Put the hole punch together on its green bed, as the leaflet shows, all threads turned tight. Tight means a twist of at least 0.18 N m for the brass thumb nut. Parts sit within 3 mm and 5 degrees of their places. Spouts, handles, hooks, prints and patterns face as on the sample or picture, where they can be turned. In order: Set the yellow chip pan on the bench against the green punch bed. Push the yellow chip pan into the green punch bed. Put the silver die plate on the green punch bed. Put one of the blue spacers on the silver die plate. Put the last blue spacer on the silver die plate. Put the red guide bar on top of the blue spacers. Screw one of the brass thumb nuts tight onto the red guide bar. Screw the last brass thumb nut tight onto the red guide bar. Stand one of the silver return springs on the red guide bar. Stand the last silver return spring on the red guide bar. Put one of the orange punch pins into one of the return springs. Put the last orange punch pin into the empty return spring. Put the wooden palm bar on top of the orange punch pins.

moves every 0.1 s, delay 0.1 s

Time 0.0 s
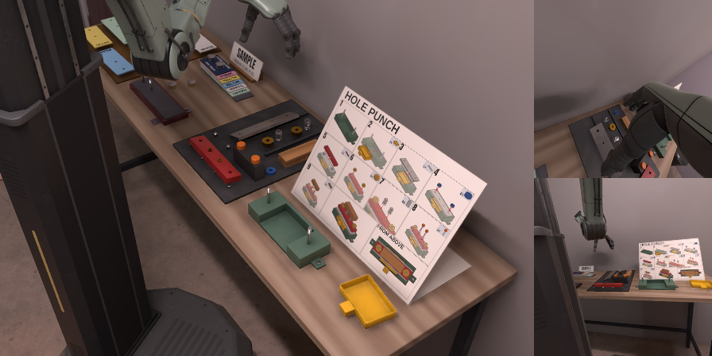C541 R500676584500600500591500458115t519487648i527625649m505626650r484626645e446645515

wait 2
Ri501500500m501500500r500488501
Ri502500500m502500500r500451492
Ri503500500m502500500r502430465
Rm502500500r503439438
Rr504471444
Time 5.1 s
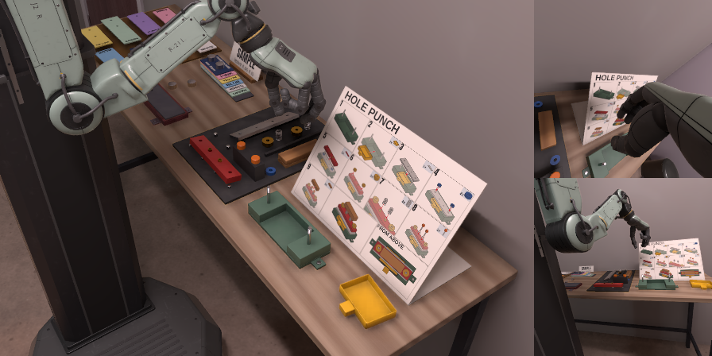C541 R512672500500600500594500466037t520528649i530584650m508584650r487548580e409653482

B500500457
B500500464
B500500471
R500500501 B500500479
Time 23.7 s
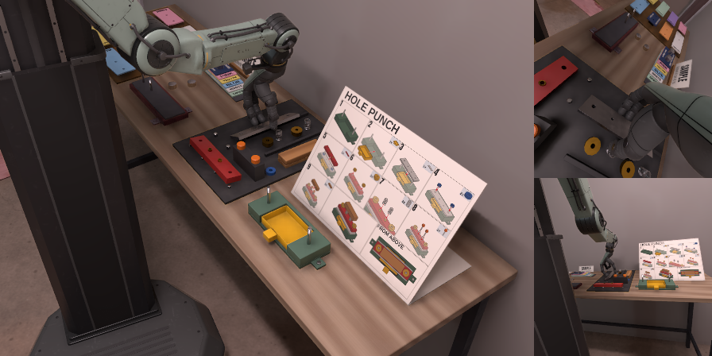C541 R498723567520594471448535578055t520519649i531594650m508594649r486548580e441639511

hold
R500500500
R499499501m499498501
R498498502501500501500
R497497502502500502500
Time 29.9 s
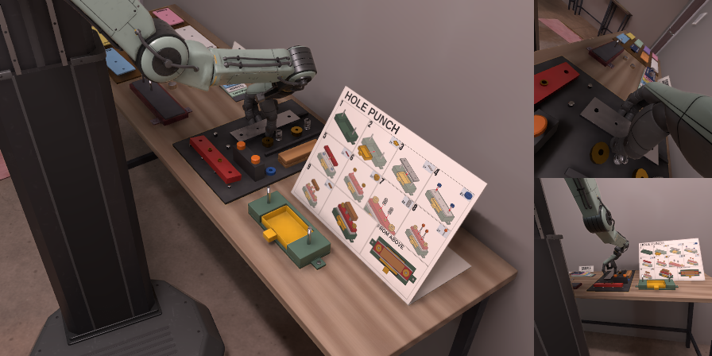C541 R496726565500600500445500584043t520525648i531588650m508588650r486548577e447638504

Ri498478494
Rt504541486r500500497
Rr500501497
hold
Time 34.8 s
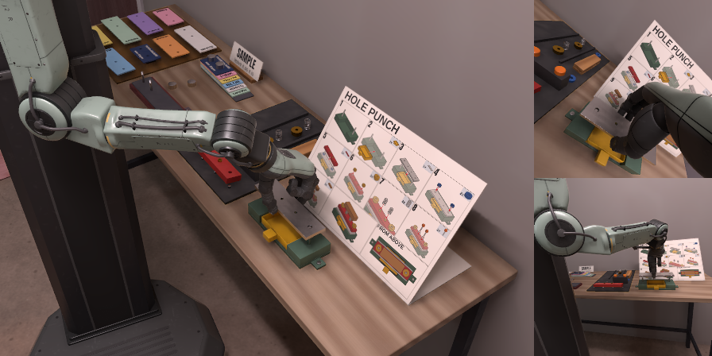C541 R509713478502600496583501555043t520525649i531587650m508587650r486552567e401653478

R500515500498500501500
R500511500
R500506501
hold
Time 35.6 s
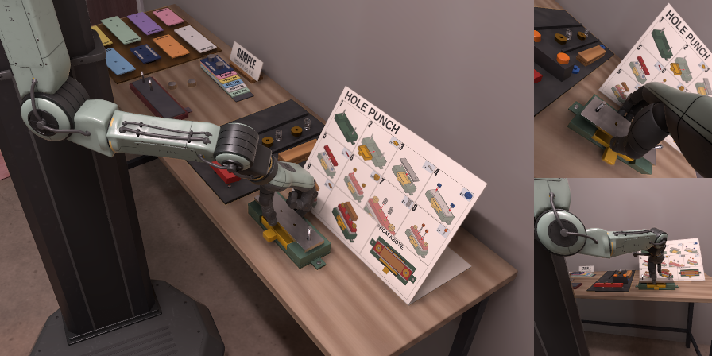C541 R509721478500600494583503555043t520524649i531586649m508587650r486552567e402653478

Rt501511498i499495499m500495499
R500502500500500501500t500499500i500501500m500501500
hold
Ri501502501m500501500
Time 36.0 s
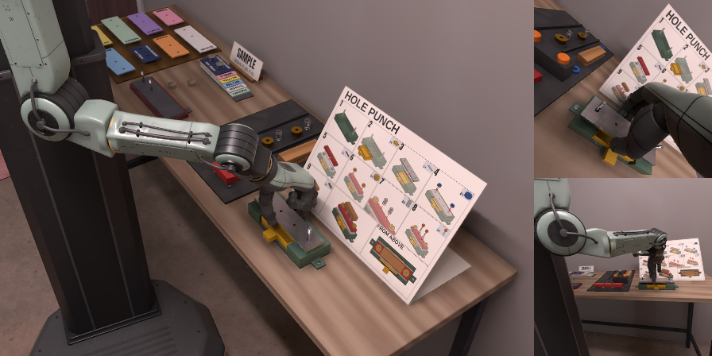C541 R509721478501600495583502555045t520522649i530586649m508587650r486552567e402653478

Rt500501500i500503501m500501500
Rt500499500i500506501m500504500
Rt500494500i500511501m500508500r500498503
Rt500494499i501513501m500509500r500497507
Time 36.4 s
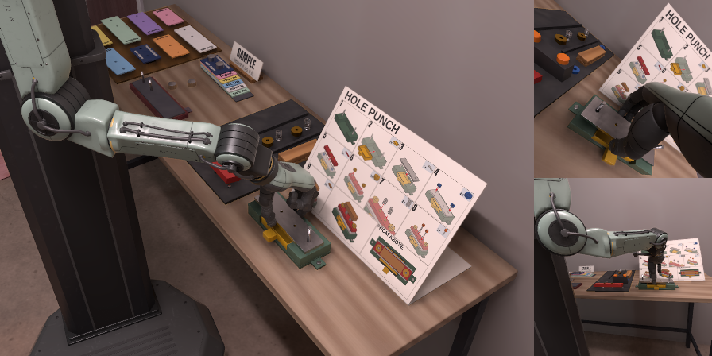C541 R509721478500600495583503555047t520521649i530586649m508589650r486552567e403653478

Rt500497500i501515501m500508500r500497508
Rt500501500i501515501m500507501r500498508
Ri501516501
R502501501t500502500i501517501r500500504
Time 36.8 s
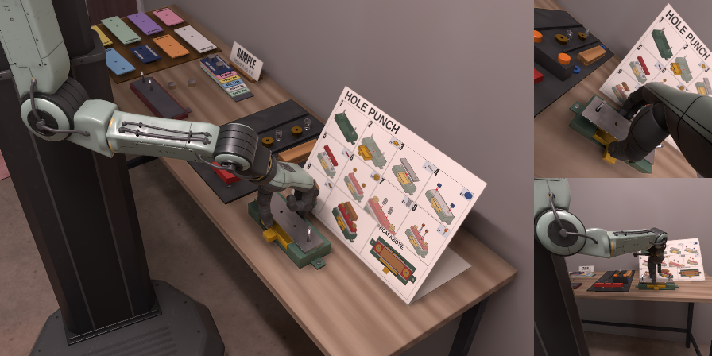C541 R508721478500600495583503555057t520517649i530589649m508596649r486549576e402653478

R502495501i501518501
R501489501m500498500
R500486500i500494500m500496500
R499488500i500488500m500495500
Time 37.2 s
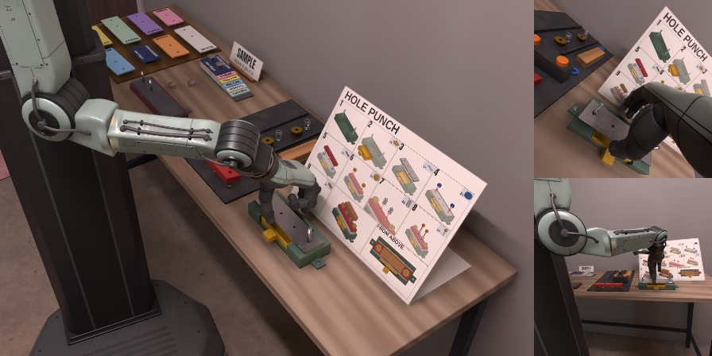C541 R509718478500600495583503555065t520518649i531607650m508598650r486549580e402653478

R499493500i500488500
R500498500
hold
hold
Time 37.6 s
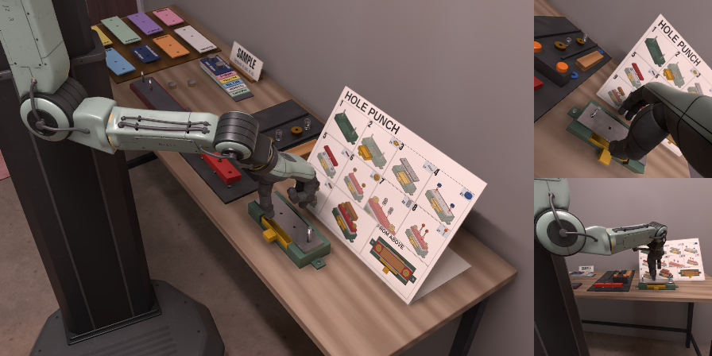C541 R508715478500600495583503555056t520518649i531594650m508594650r486549580e402653478

hold
Rt500497501i499504501m500495497
Rt500487502i496515502m499476485
Rt500477500i493523500m499466466
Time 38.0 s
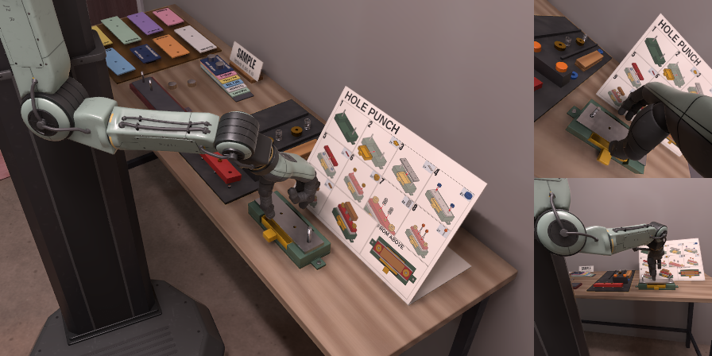C541 R508715478500600494583503555056t520518649i531595650m508592650r486549580e402653478

Rt500474498i491522498m500467451
Rt500481497i493517496m502483457
Ri495509498m501494475
Rm500499490
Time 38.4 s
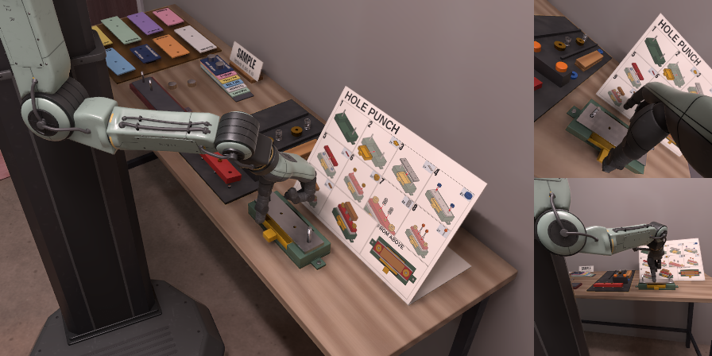C541 R509715478500600494583503555078t519490648i522621650m508554600r486549580e402653478

hold
R501498501500499500500t500506501i500498501
R505491505500496500500t500509501i500496501
R510483512500491500500t500512501i500493501
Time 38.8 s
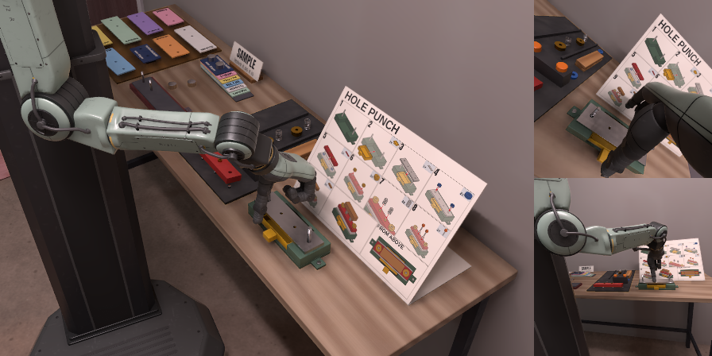C541 R509715478500600494583503556080t519489648i520624649m508553590r486549580e402653478

R512478522501484500500t500511500i500491501
R511477531501479500500t500511500i500490500
R503484538501474501500t500511500i500490500
R495494542502471501500t500510497i500490500
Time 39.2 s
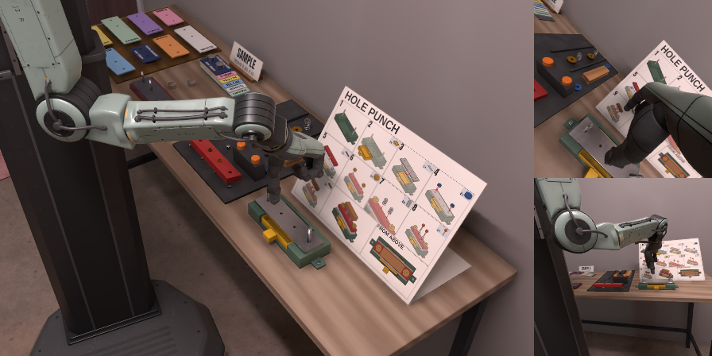C541 R513706487501600495568503573060t520503649i520613650m508553590r486549580e411653477

R490506541502470501500t501511489i500490496
R488516538502470501500t502511483i500489491
R487525535502470502500t502508483i501490485
R487530532502471502500t501507489i502491484
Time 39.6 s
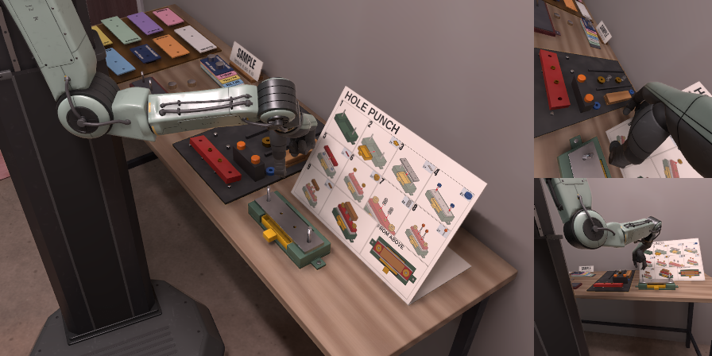C541 R510708505502600497529502596038t521518639i520598646m508553590r486549580e419651478

R489528527502475501500t500508496i502491490
R490523522502479501500t500505499i502491495
R492517516501485501500t500505500i500497499
R495511510501490501500t500499500i500497500
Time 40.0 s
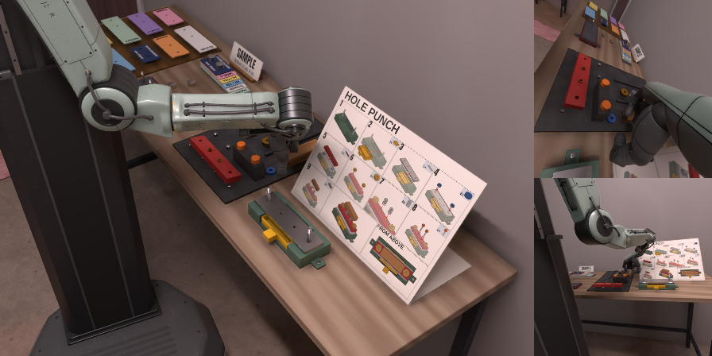C541 R505720518501600499490501599023t522527629i522586631m508553590r486549580e428649481

R498506505501495500500i500498500
Rt500501500
R499500500t501502499i501497499m500500499
Rt501509498i501492497m500500496r500500497
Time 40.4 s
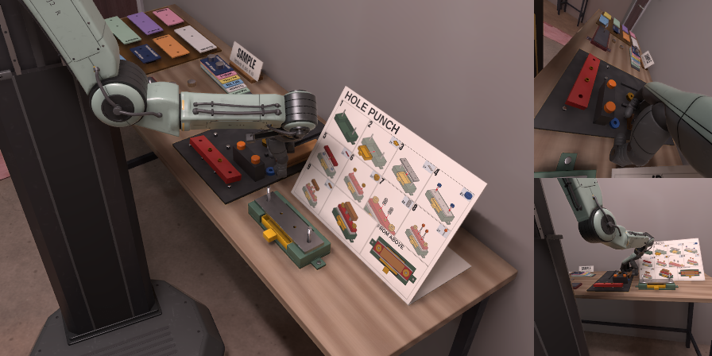C541 R504723521500600500480500598021t522527629i523583631m508553590r486549580e431648482

R499501500t500502500i500501500m500500499r500499500
R497506505i500502501m500500501r500500501
R495511509t500497501i499504502
R495514508
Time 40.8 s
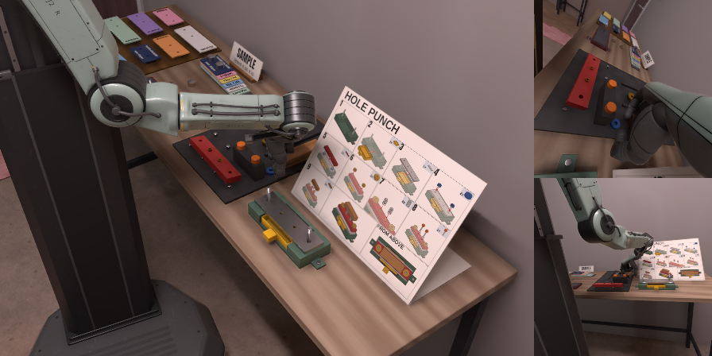C541 R503724522500600500481500598016t522532628i523581630m508552588r486548579e431648482

R496514506
R498512503500500500500
R500509500
R500505500
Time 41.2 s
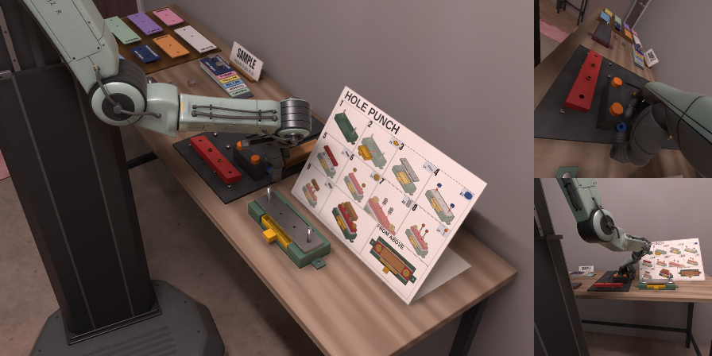C541 R501730525500600500481500598018t522530629i523582631m508553589r486549580e431648483

R500501500
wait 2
Rt500502500i501498500
Rt500505500i501495500
Ri501495500
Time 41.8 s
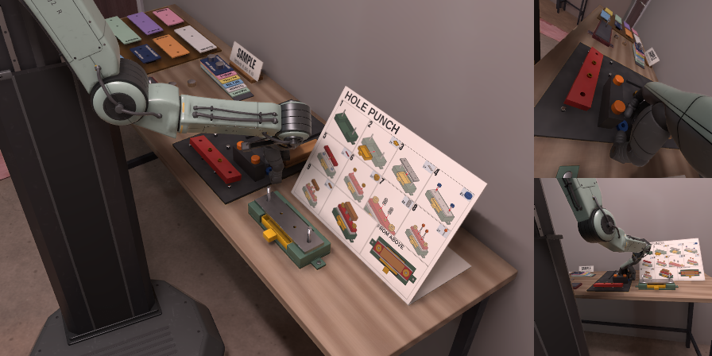C541 R502731524500600500481500598018t522530629i523582631m508553589r486549580e432648483

Ri500495500
Rt500502500i500495500
Ri501495500
Rt500502500i501495500
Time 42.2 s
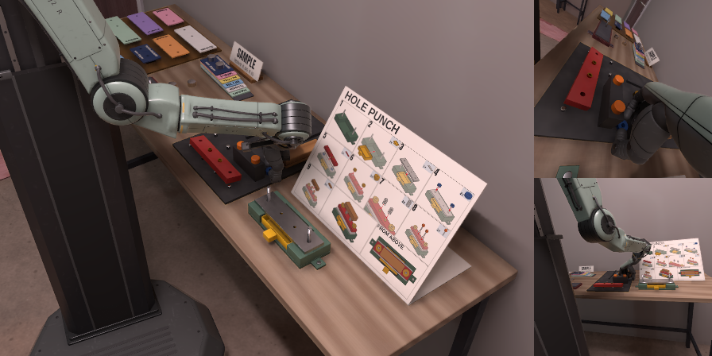C541 R502731524500600500481500598009t523535629i524576631m508553589r486549580e432648483

Rt500503500i501495500
Rt500499499i500499499
Rt500501499i500497498m500500498r500500498
R500499500t500503498m500500496r500500496
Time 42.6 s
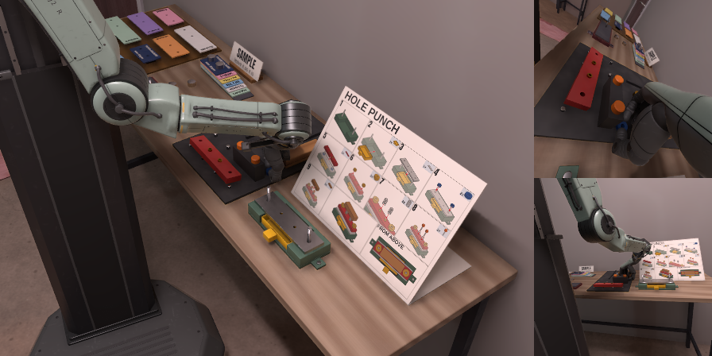C541 R502731524500600500481500598007t522536629i524572631m508553589r486549580e432648483

R500489499i500497499
R500478497500501500500t500504499i500496499m500500496r500500496
R503467491500504500500i501496498m500500496r500500497
R506460482500508500500m500500496r500500497
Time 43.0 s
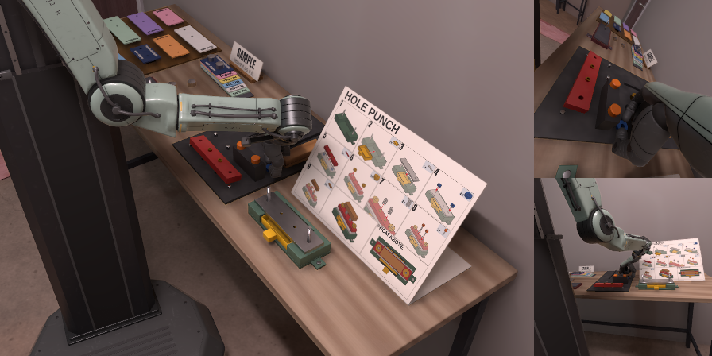C541 R502726524500600500481500598007t522536629i524572631m508553585r486549576e430649482

R509462469500512501500i501496498m500500496r500501497
R513470457500515501500
R516483448500517501500m500500497r500501497
R517495443499519501500
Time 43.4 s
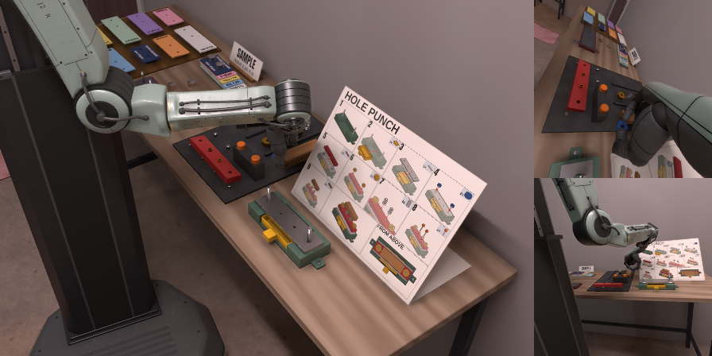C541 R506710511500600500498500600007t522536629i524572631m508553580r486550572e425650479

R518500441499519500500
R518500441499519500500m500501499r500501499
R518500442499519500500
R517501444499518500500
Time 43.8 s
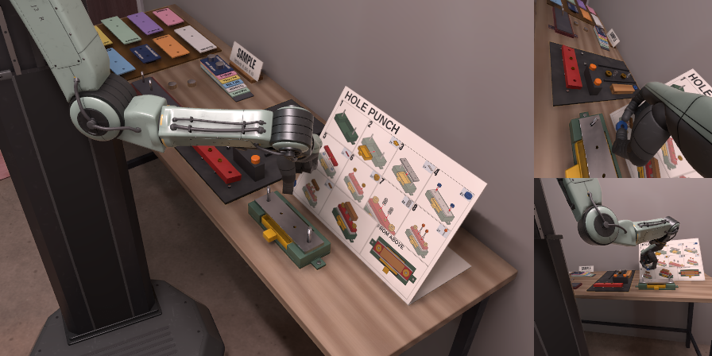C541 R513709486500600501527499596007t522536629i524572631m508553578r486550570e426650473

R515501450499517500500
R512501459499515500500
R509503472499511500500
R505507484499507500500
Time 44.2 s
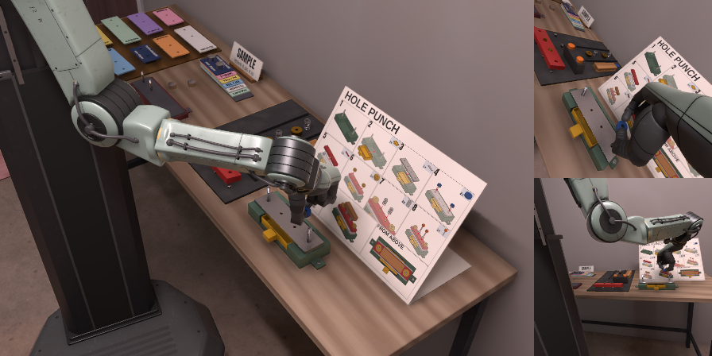C541 R520709464500600501551499586007t522536629i524572631m508554578r486551570e429648467

hold
R500502498
hold
R500500500
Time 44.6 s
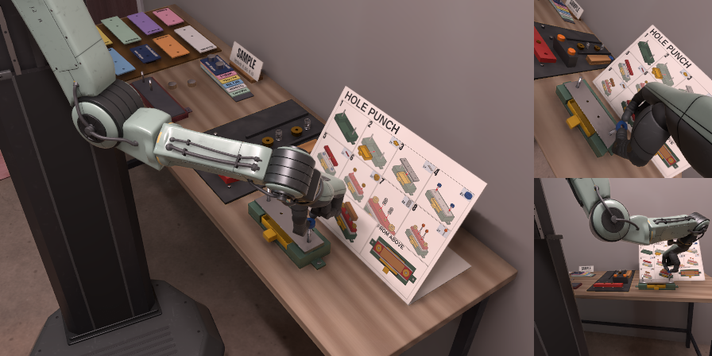C541 R521711460500600500556500583007t522536629i524572631m508554578r486551570e430648465

hold
R501502501501500500500
R501504501503500501500
R501505501503500502500
R501505500
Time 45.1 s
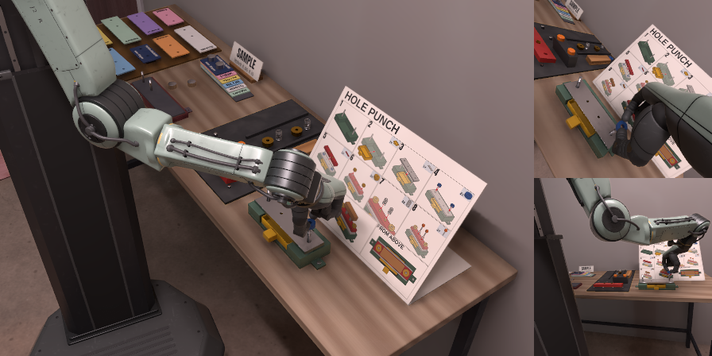C541 R521712460499600502556499583007t522536629i524572631m508554578r486551570e431648465

R500505500501500500500
R499504501
R500502501
R500501500
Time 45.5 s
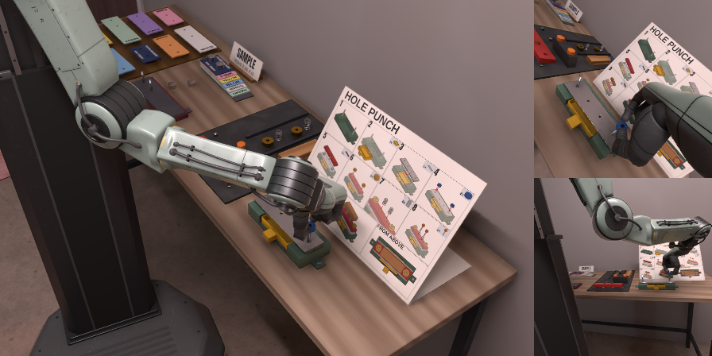C541 R521714460498600504556498583007t522536629i524572631m508554578r486551570e432647464

hold
hold
R500508500500500501500
R500516500
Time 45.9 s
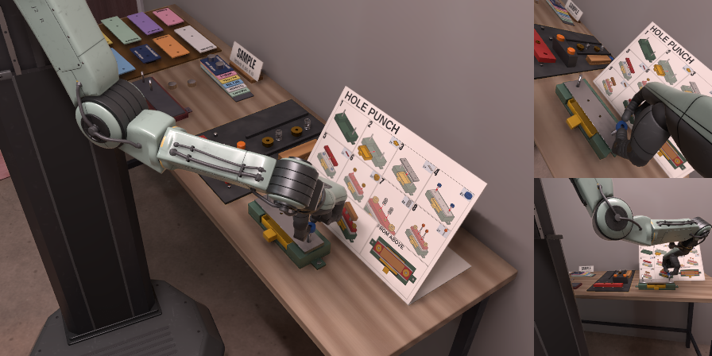C541 R521715460498600504556498583007t522536629i524572631m508554578r486551570e432647464

R500517500500500501500
R501515500499500501500
R501511500499500501500
R500507500
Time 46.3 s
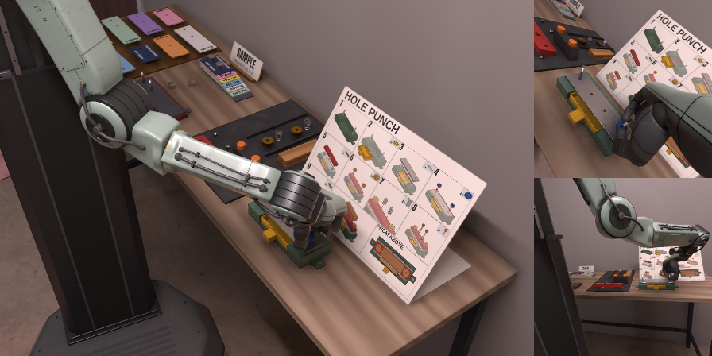C541 R521722460495600504556500583007t522536629i524572631m508554578r486551570e434646463

hold
R500501500
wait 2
Rt500502499i500498499
Rt499500500i500499500
Rt500499500i500501500
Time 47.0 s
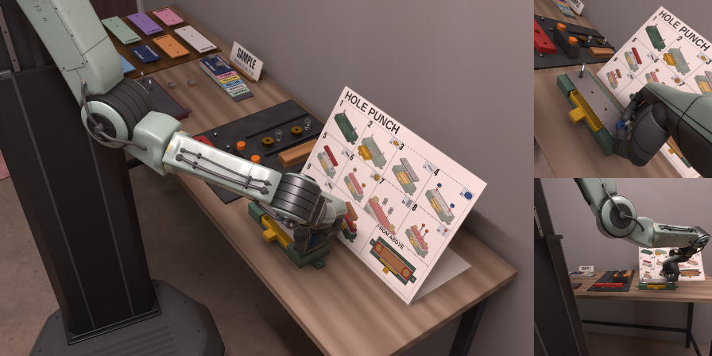C541 R521723460495600503556500583007t522536629i524572631m508554578r486551570e435646463

hold
Rt500498500i500502500
Rt500498500i500502500
Rt500495500i499505500m500500501r500500501
Rt500493500i499509500m500499506r500498505
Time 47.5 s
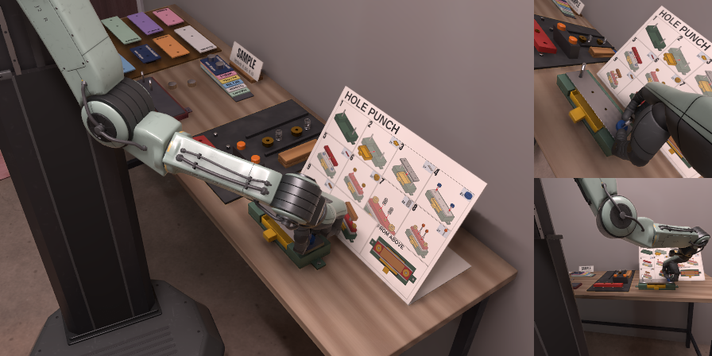C541 R521724460495600503556500583010t522534629i524574631m508554578r486551570e435646463

Rt500496500m500499508r500499506
Rt500499500m500499508r500499506
Rm500500506r500499505
Rt500501500r500499504
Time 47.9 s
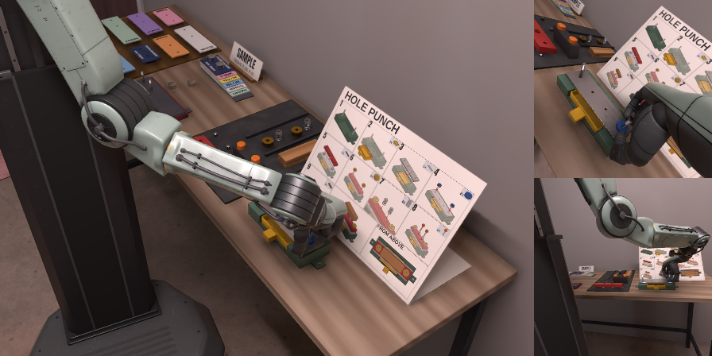C541 R521723460495600503556500583019t522529629i523582631m508552585r486549575e435646463

R499494500
R499482500m500500501
R498475507500502500500
R495475519500504500500
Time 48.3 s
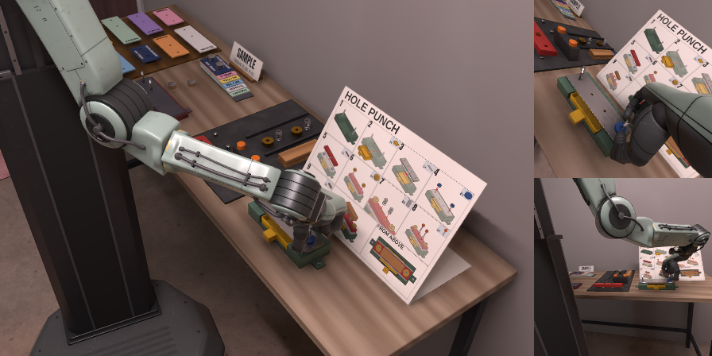C541 R521720460496600503556500583019t522530629i523583631m508553589r486548579e434646464

R489483536500507500500
R485492552500511500500
R482499561500513500500
R481501562500513499500
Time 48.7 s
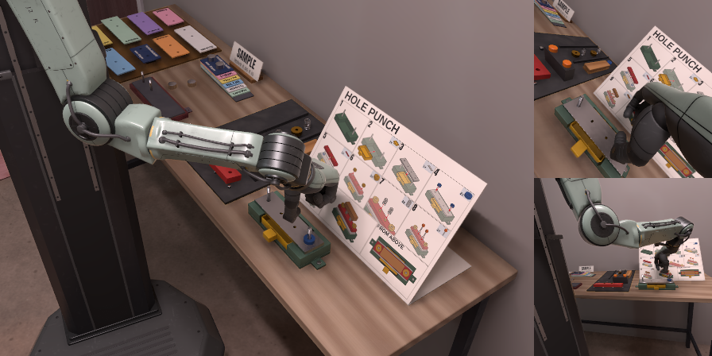C541 R517712475496600503565500576018t522530629i523583631m508552589r486548579e421651472

R482501559500512499500
R484500555500511499500
R486500552500511499500
R488501550500511499500
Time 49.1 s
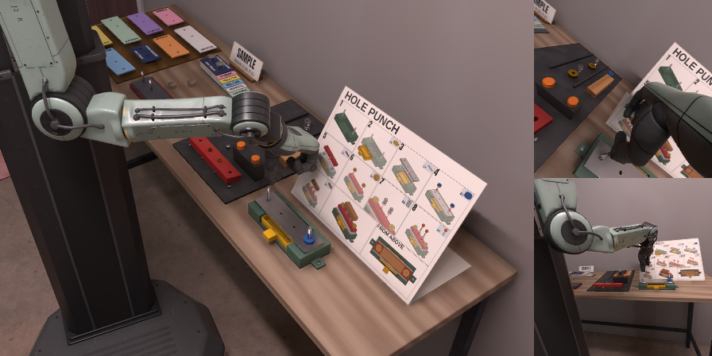C541 R509712501497600502578501563018t522530629i523583631m508552589r486548579e405653478

R491502549501512499500
R495503547501513499500
R505505544500514500500
R514507542500515500500
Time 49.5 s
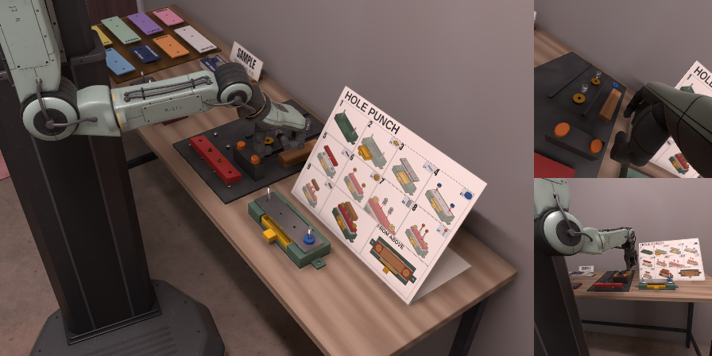C541 R506713523499600502588500547018t522530629i523583631m508552589r486548579e400653478

R522508540500516499500
R532510536499518499500
R539512532499519499500
R539511528500518499500
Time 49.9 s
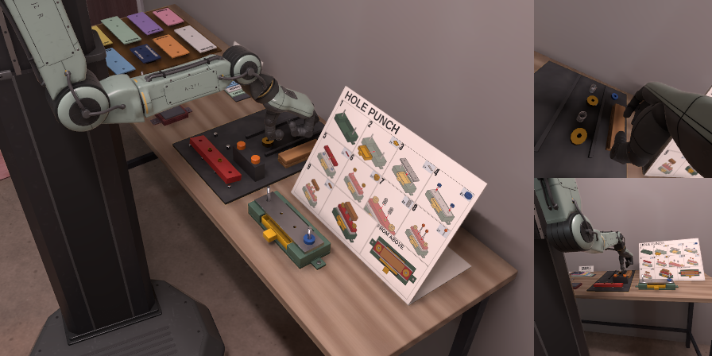C541 R515717541499600501597500523018t522530629i523583631m508552589r486548579e413652486

R536510524500517500500
R529508519500514500500
R521505514500510499500
R512503507499506499500
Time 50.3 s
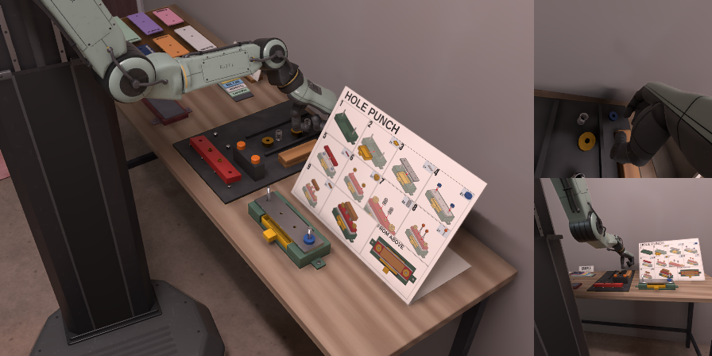C541 R531722552499600500600501498018t522530629i523583631m508552589r486548579e432646500

R505501502
hold
hold
R500500499
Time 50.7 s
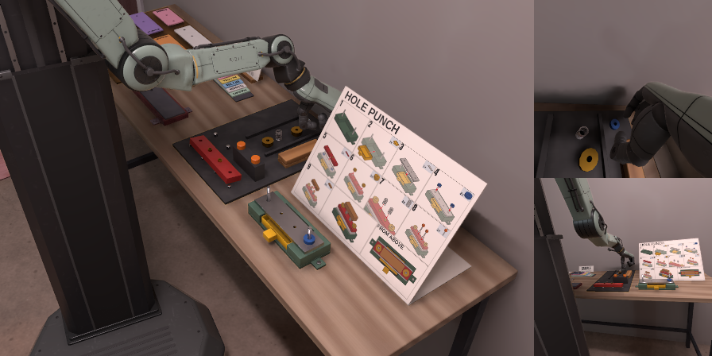C541 R535722554500600499600500493018t522530629i523583631m508552589r486548579e436643504

R505506501
R510512502501500500500
R509513502
R506513501
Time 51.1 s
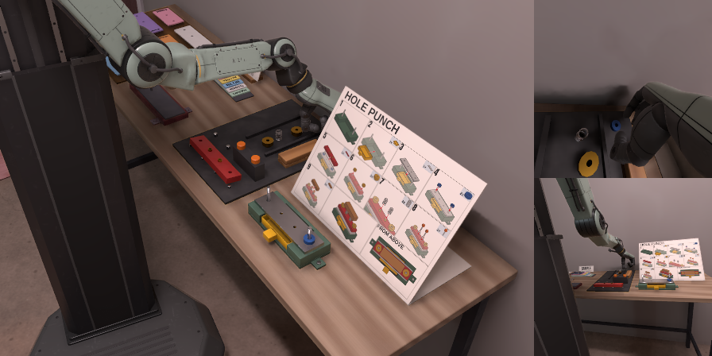C541 R537725554500600500600500493018t522530629i523583631m508552589r486548579e439642505

R503511500
R500509499
hold
R500501500
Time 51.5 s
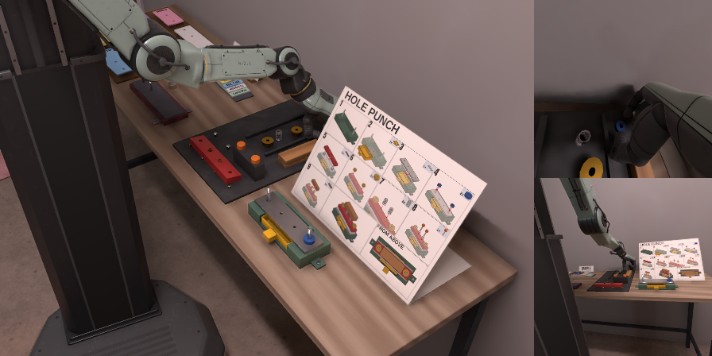C541 R538730555500600500600500493018t522530629i523583631m508552589r486548579e442639507

hold
hold
Rt500502500i500498500
Rt500505500i500494500
hold
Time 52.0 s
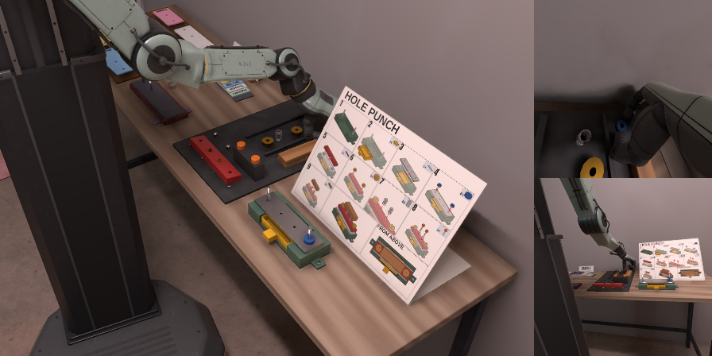C541 R538731555500600500600500493018t522530629i523582631m508552589r486548579e442639507

Ri500494500
Rt500502500i501494500
Ri501494500
Rt500502500i501494500
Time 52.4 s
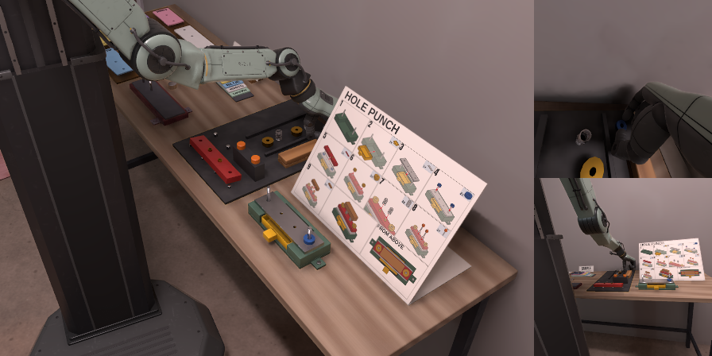C541 R538731555500600500600500493009t522535629i524575631m508552589r486548579e442639507

Rt500503500i500494500
Rt500500499i500498499
Rt501503498i501497497m500500497r500500498
Ri501497497m500500496r500500496
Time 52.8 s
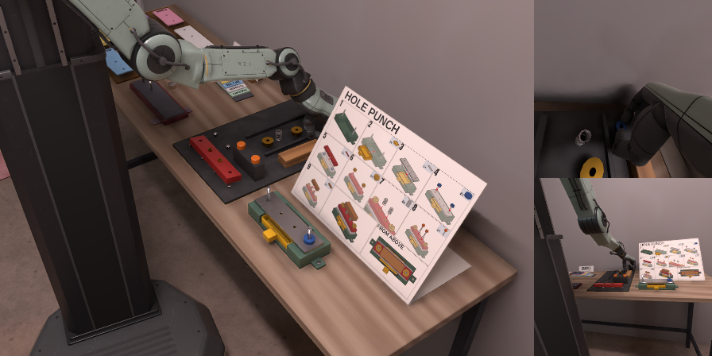C541 R538730555500600500600500493007t522535630i524571632m508552589r486548579e442639507

Rt501505498i501495498
Rt500504498m500500496r500500497
Rm500500496r500500497
Ri501494497m500500496r500500497
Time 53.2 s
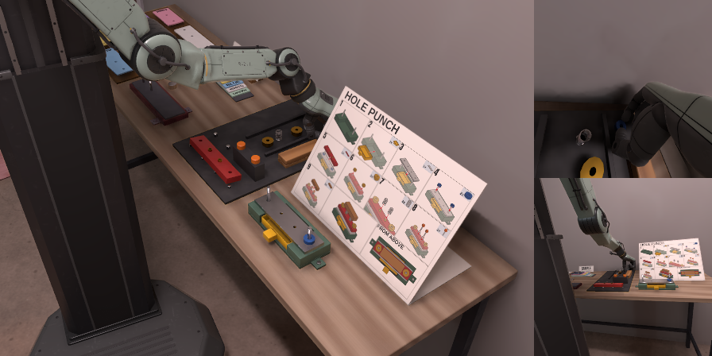C541 R538731555500600500600500493007t523536629i524572632m508553585r486549575e442639507

R500498500m500500496r500501497
R498489499500499500500
R494479496m500501497r500501497
R485479489500499500500
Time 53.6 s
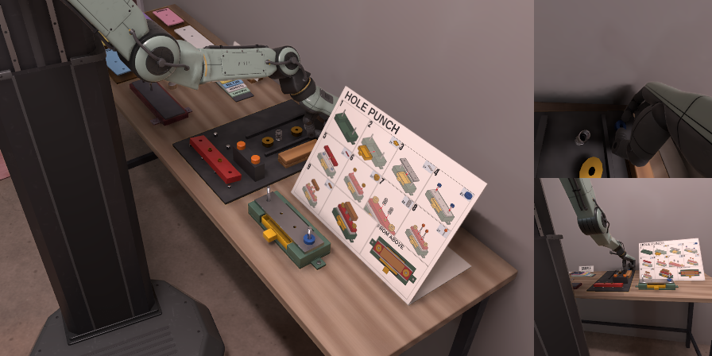C541 R538728555500600500600500494007t523536629i524572632m508553580r486549572e441640506

R476482484500498500500
R472484482500497500500
R470483480500497501500
R467482477499497501500
